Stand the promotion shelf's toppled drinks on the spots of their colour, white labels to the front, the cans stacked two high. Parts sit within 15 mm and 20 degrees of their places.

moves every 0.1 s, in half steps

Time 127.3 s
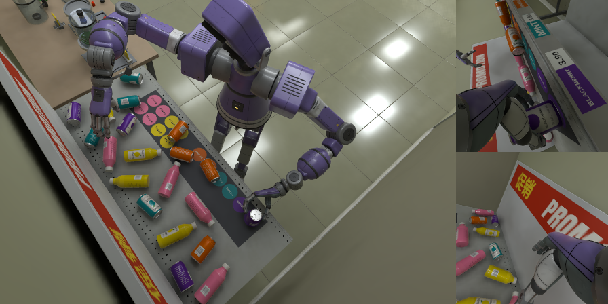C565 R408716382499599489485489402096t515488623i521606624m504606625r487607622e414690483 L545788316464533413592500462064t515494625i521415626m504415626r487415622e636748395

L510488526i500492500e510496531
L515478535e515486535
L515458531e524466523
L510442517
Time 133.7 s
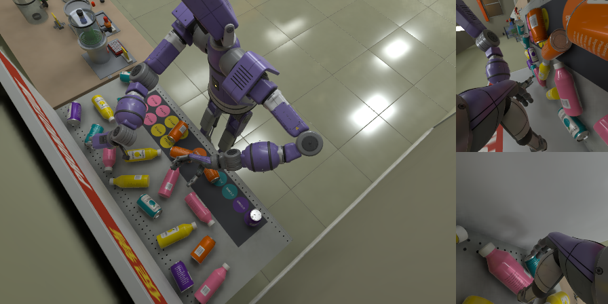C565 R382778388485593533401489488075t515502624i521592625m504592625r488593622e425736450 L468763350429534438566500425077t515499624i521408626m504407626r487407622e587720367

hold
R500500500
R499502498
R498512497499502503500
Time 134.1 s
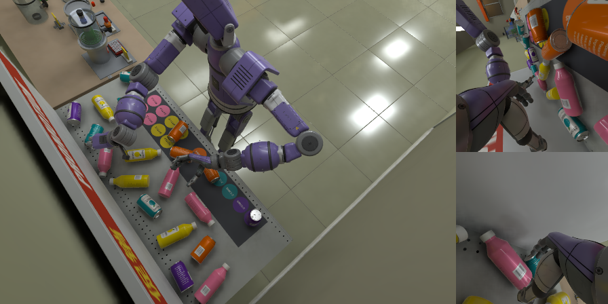C565 R382779388485593533401488488075t515502624i521592625m504592625r488593622e425736451 L468763350429534438566500425077t515499624i521408626m504407626r487407622e587720367

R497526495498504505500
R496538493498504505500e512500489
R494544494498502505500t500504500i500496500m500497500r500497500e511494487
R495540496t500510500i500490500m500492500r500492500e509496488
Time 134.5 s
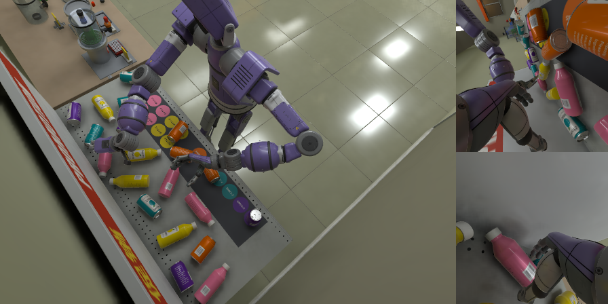C565 R381787387482593533402484491071t515504624i521590625m504591625r488591622e427736448 L468763350429533438566500425077t515499624i521408626m504407626r487407622e587720367

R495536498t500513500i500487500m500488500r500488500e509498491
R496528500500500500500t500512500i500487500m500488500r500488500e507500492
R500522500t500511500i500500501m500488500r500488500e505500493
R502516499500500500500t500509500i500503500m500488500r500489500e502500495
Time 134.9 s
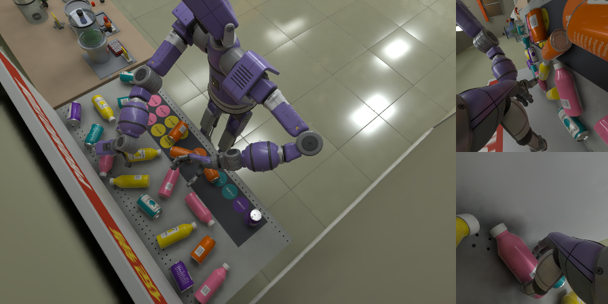C565 R380792387482593533402484491050t515515624i521582626m504579626r488578622e429736446 L468763350429534438566500425077t515499624i521408626m504407626r487407622e587720367

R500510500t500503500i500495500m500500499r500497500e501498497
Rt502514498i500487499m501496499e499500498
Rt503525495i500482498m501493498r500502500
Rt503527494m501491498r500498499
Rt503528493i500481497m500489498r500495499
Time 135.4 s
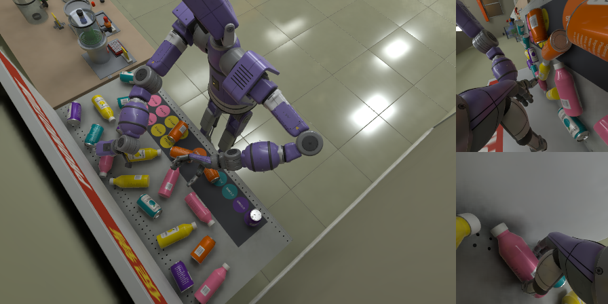C565 R380793387481593533402483491047t514517624i521581625m504579625r487574621e429735446 L469763350429534438566500425077t515499624i521408626m504407626r487407622e587720367

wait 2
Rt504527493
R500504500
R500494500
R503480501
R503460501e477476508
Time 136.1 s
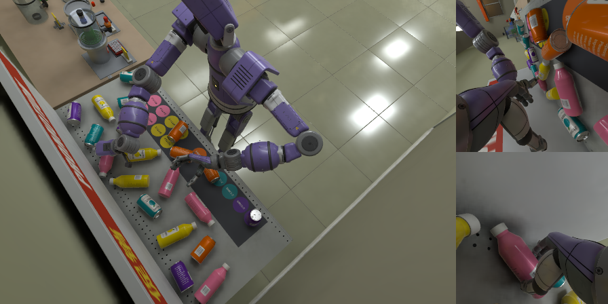C565 R381791387482593533402484491047t517517624i521581625m504577625r487572621e428735447 L468763350429534438566500425077t515499624i521408626m504407626r487407622e587720367

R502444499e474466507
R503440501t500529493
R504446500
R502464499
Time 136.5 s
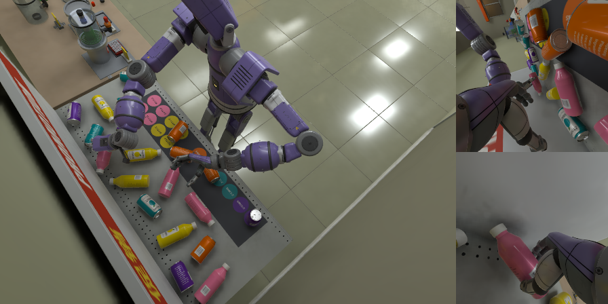C565 R381779387481593532402483491047t516517624i521580625m504577625r487572621e423729448 L468763350429533438566500425077t515499624i521408626m504407626r487407622e587720367

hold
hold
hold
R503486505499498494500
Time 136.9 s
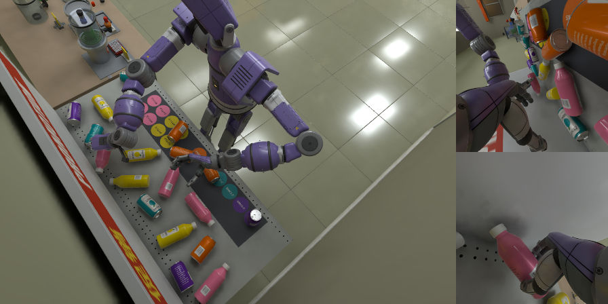C565 R381778387482593533402484491047t516517624i521580625m504577625r487572621e423728448 L468763350429533438566500425077t515499624i521408626m504407626r487407622e587720367

R506474510498494488500
R510474517496490480500
R516480525493488474500
R518484529491488471500
